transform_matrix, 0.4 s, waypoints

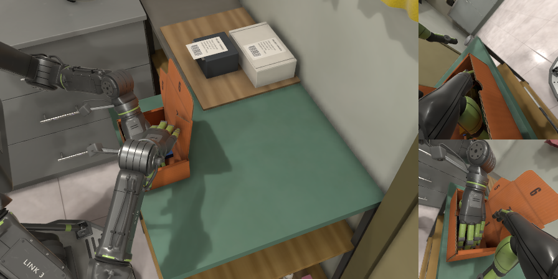R 403 -89 866, 7 12 -99, 51 85 14, 96, tips 15 -29 113, 22 123 113, 5 124 114, -12 124 110, -29 119 90. L 383 3 762, 14 -2 -99, 0 100 -2, 96, tips 13 31 112, 21 -122 113, 4 -123 113, -12 -124 111, -29 -119 90. Base. Camera 295 -752 1728, 22 60 -77, 93 -37 -1
right matrix: -0.858 0.509 0.066 0.403 0.513 0.850 0.121 -0.089 0.006 0.138 -0.990 0.866; gripper: 0.096; thumb: 0.015 -0.029 0.113; index: 0.022 0.123 0.113; middle: 0.005 0.124 0.114; ring: -0.012 0.124 0.110; little: -0.029 0.119 0.090
left matrix: -0.991 0.000 0.135 0.383 -0.002 1.000 -0.017 0.003 -0.135 -0.017 -0.991 0.762; gripper: 0.096; thumb: 0.013 0.031 0.112; index: 0.021 -0.122 0.113; middle: 0.004 -0.123 0.113; ring: -0.012 -0.124 0.111; little: -0.029 -0.119 0.090
base: 0.000 0.000 0.000

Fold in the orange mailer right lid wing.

right matrix: -0.858 0.510 0.067 0.414 0.514 0.850 0.118 -0.085 0.004 0.136 -0.991 0.862; thumb: 0.015 -0.030 0.113; middle: 0.004 0.124 0.114; little: -0.029 0.120 0.089
left matrix: -0.993 0.000 0.120 0.382 0.000 1.000 -0.005 0.006 -0.120 -0.005 -0.993 0.748; thumb: 0.015 0.025 0.116; index: 0.021 -0.119 0.115; middle: 0.004 -0.121 0.115; ring: -0.012 -0.124 0.110
